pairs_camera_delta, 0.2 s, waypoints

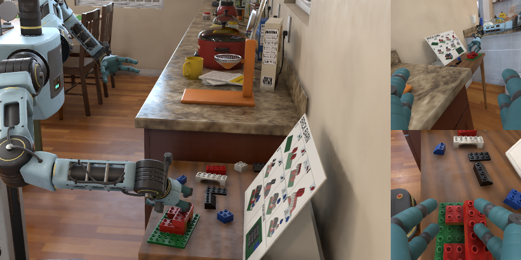R -59 183 1266, 19 35 92, 97 9 -23, 45, tips 18 -31 131, 19 30 131, -19 32 130, -19 -30 131. L -288 -225 1860, 48 38 -79, -87 33 -37, 112, tips 19 66 131, 19 -66 131, -19 -66 131, -19 66 131. Base. Camera 682, 3 -94 -35

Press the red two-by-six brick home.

R: position x=-3 y=+14 z=+8 rotation rx=+0.2 ry=-0.7 rz=+1.5 grip=+1 thumb thumb_x=+0 thumb_y=+0 thumb_z=+0 index index_x=+0 index_y=+1 index_z=+0 middle middle_x=+0 middle_y=-2 middle_z=+1 ring ring_x=+0 ring_y=+0 ring_z=+0 | L: position x=+1 y=+0 z=-1 rotation rx=+0.1 ry=-0.1 rz=+0.1 | base forward=+0 left=+0 turn_left=+0.0
